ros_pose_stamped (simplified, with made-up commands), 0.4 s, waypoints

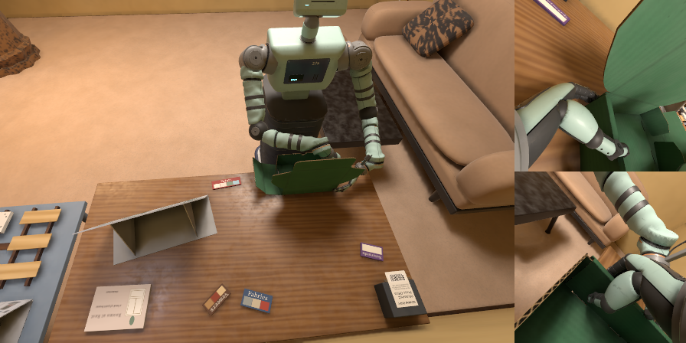R 399 122 804, 0 0 -100, -2 100 0, 3, tips 12 27 103, 15 43 102, 3 42 106. L 496 114 828, -22 -97 -13, -87 13 48, 81, tips 16 7 103, 18 -89 104, 3 -89 105. Base. Camera 1025 -322 1769, -54 7 -84, 10 99 2
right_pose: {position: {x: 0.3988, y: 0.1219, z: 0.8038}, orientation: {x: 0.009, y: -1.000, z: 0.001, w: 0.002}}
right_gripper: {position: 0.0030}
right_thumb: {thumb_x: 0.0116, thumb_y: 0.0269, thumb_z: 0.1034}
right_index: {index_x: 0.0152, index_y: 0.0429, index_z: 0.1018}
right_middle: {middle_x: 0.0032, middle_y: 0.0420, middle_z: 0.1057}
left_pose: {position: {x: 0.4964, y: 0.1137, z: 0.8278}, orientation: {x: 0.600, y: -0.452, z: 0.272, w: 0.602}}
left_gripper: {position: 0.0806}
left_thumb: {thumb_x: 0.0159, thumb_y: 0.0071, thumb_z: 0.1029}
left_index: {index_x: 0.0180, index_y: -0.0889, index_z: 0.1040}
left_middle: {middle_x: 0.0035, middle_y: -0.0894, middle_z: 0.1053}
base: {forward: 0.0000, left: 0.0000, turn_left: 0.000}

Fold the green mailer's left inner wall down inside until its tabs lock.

right_pose: {position: {x: 0.3994, y: 0.1206, z: 0.7988}, orientation: {x: 0.007, y: -1.000, z: 0.002, w: 0.002}}
right_gripper: {position: 0.0000}
right_thumb: {thumb_x: 0.0176, thumb_y: 0.0600, thumb_z: 0.0863}
right_index: {index_x: 0.0167, index_y: 0.0311, index_z: 0.0959}
right_middle: {middle_x: 0.0061, middle_y: 0.0173, middle_z: 0.0859}
left_pose: {position: {x: 0.4948, y: 0.1128, z: 0.8246}, orientation: {x: 0.595, y: -0.468, z: 0.277, w: 0.592}}
left_gripper: {position: 0.0795}
left_thumb: {thumb_x: 0.0086, thumb_y: 0.0048, thumb_z: 0.1029}
left_index: {index_x: 0.0179, index_y: -0.0898, index_z: 0.1035}
left_middle: {middle_x: 0.0028, middle_y: -0.0858, middle_z: 0.1059}
base: {forward: -0.0002, left: 0.0002, turn_left: 0.000}
